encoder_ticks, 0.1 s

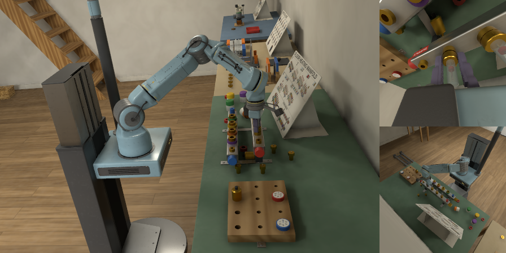R joints -29 57 -74 94 30 89 115, 585 -109 956, 0 0 -100, 29 96 0, 26. Torso joints 487. Base. Camera 538 -1337 1591, -15 89 -44, 99 11 -11
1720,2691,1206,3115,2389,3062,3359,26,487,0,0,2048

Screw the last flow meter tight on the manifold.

1721,2691,1207,3113,2389,3063,3359,37,487,0,0,2048
